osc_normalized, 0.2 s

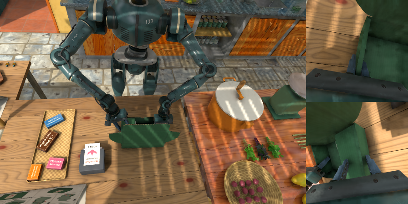R 517 -36 79, 23 42 -88, 8 -91 -41, 51. L 510 197 24, 47 4 -88, 8 -100 -1, 9. Base. Camera 991 22 1023, -57 10 -81, 0 99 12

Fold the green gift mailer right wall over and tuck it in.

[0.002, 0.016, -0.032, -0.152, -0.013, 0.001, 0.12, 0.000, 0.000, 0.000, 0.000, 0.000, 0.000, 1.00, 0.000, 0.000, 0.000]
